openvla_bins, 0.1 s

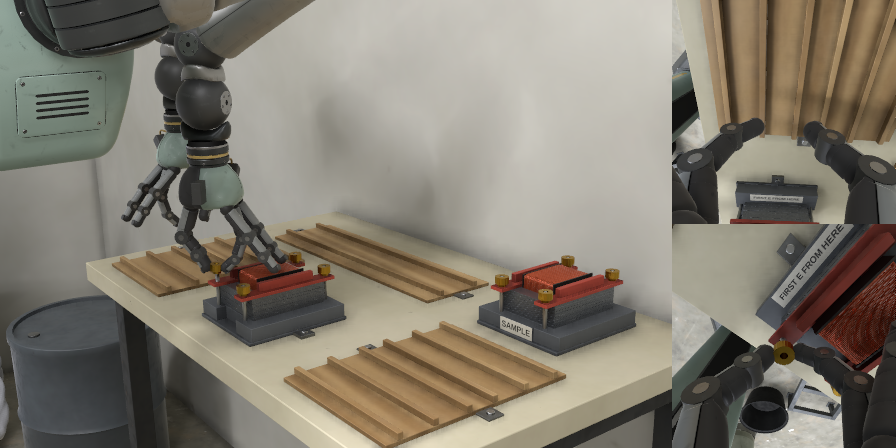R -175 57 1263, 4 96 27, 98 2 -20, 13, tips 0 -16 144, 23 92 138, 0 14 146, -23 94 137. L -250 -16 1479, 4 96 26, 83 -18 53, 33, tips 0 26 145, 23 -102 129, 0 -25 147, -23 -102 129. Base. Camera 470, -3 -96 -27

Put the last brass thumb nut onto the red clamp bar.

128 130 129 128 128 128 0 128 128 128 128 128 128 128 128 128 128 128 128 128 128 128 128 128 128 68 128 128 128 128 128 128 128 128 128 128 128 128 128 128 128
